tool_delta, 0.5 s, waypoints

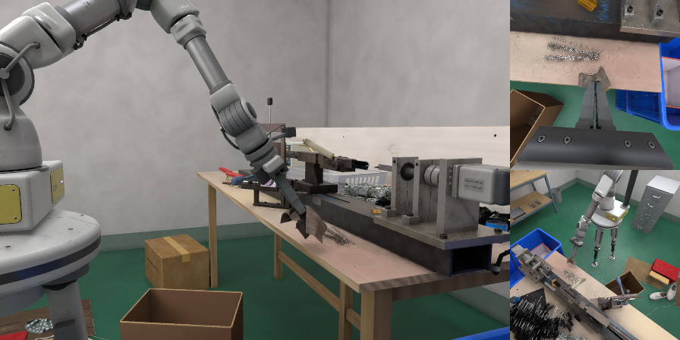R 98 178 827, 55 82 17, 30 0 -95, 3. Camera 1023, 0 11 99, 100 1 0

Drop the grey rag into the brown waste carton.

R485481497501500497498
